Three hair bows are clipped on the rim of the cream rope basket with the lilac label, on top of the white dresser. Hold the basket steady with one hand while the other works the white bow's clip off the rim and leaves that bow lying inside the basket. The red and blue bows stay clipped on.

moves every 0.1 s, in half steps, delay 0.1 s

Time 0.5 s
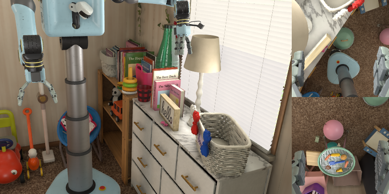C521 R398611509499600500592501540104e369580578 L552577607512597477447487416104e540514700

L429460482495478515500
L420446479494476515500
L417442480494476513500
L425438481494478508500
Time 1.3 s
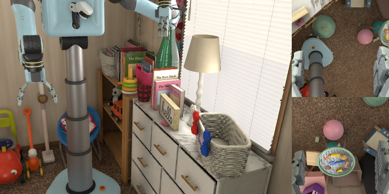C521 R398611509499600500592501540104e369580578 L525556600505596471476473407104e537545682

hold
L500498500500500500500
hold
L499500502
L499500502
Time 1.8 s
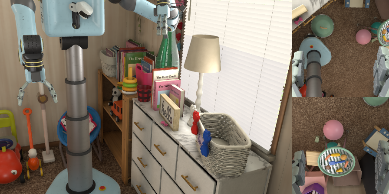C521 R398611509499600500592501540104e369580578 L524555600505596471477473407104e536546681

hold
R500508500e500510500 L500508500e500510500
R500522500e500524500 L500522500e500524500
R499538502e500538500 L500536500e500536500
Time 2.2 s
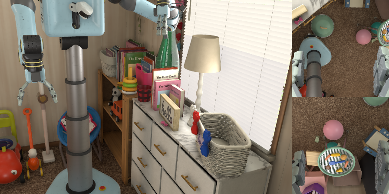C521 R398611509499600500592501540104e369580578 L524556600505596471477473407104e536546681

R500548500e499544502 L500548500e500540504
R500552500e499546502 L499552502e499542506
R499548502e499546502 L499548502e500542504
R499544502e499544502 L499544502e501542503
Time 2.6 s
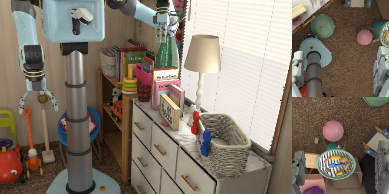C521 R398622509499600500592501540104e369591578 L524567600505596471477473407104e536557682

R500542500e500542500 L499542502e500542500
R500542500e500542500 L500542500e500542500
R500540500e500542500 L500540500e500540500
R500540500e500542500 L500540500e500540500
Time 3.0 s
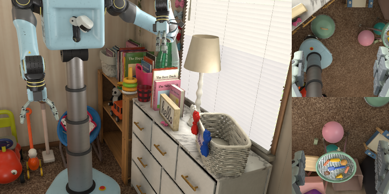C521 R398631509499600500592501540104e369598578 L524576600505596471477473407104e536564682

R500540500e500542500 L499538502e502540501
R500532500e501542498 L497532501e502540494
R500520500e502532496 L498518499e503532493
L500506500
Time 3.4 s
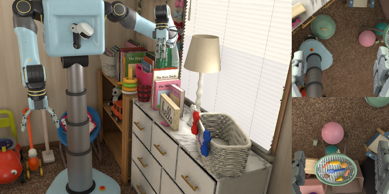C521 R398639509499600500592501540104e369607578 L524584600505596471477473407104e537572682

hold
hold
hold
hold
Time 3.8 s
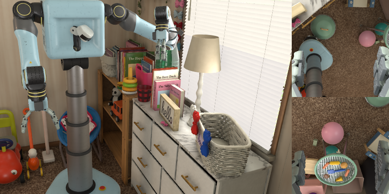C521 R398640509499600500592501540104e369609578 L524584600505596471477473407104e537574681

R504502500500504500500 L508512497501498498494
R509504499501512498496 L518526493501496498487
R520510498502520496500 L539544486502492496500
R530514496502528494497 L557558479503486493490
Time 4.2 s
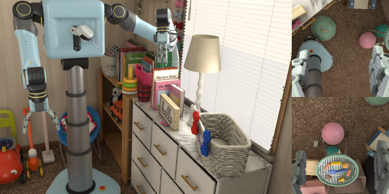C521 R400641509500600501594500535100e369609578 L527588599507596472478474406091e536576681

R535516494502532494500 L569566475503480488500
R537516494504534495500 L577566472504476486490
R538514499505534493500 L584562473505472485500
R537514501505534493495 L585558474505468483488
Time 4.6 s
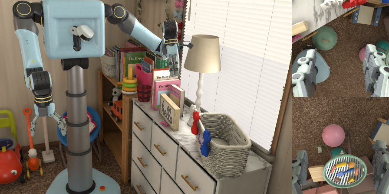C521 R409644508505600503600495508099e374606576 L545603593519595477493478403075e527591674

R535514500504536495500 L587556474508468482500
R535514500504536495500 L586554472510468482493
R537514501505534493500 L584556471513470484500
R536512502507534494495 L581558474518474484500
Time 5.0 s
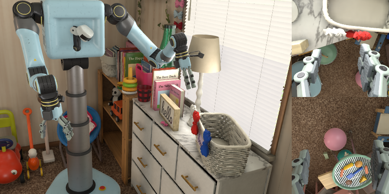C521 R415647508508600505599492485094e377605576 L561614588531594488512484402062e521597663

R533512503507534494500 L578566481523484488500
R533510503507534494497 L571572492525494491500
R533510505509534495500 L565578506524502495500
R531508505508534497500 L557582518520508498500
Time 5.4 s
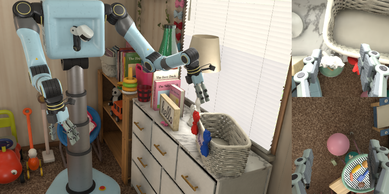C521 R423650508514599507591490460086e380603575 L577629585537593508520500402062e515599647

R526508505508534497500 L550580530517512501500
R524506506506530496500 L541574537514512504500
R517504505504522495500 L530552532509510504500
R511502505503514497500 L518532523506506502500
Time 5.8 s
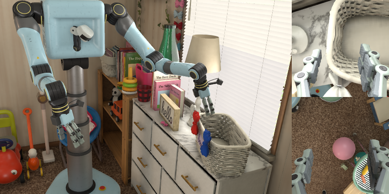C521 R428652509517598509579491439086e382602575 L587646592535592517513513402062e516597643

L508514512
R500498500500502500500 L502504505
hold
R500500500
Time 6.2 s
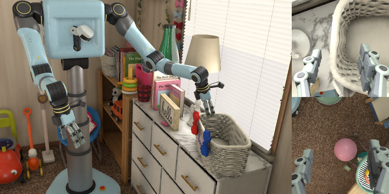C521 R429652509519598509576491436086e382602575 L589649594535592518511515402063e516596644

hold
hold
L504510506
L509522510
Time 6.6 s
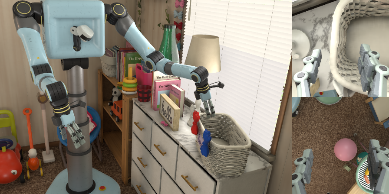C521 R429652509519598509576491436086e382602575 L589649594535592518511515402062e516596644

L515538515
L519548517
L520552515
L519548512
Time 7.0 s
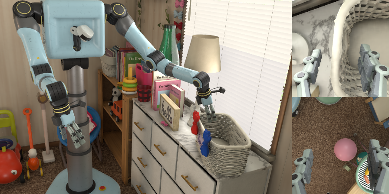C521 R429652509519598509576491436086e382602575 L593659598535592518512515402062e517595643

L512534507
L507520503
L504510502
hold
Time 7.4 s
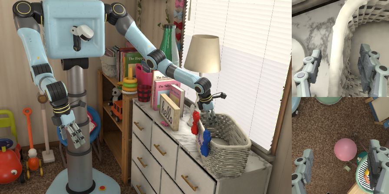C521 R429652509519598509576491436086e382602575 L595665599535592518511515402063e517593640

hold
L499498502500500500460
L499498502500500500460
L500498500498500499460
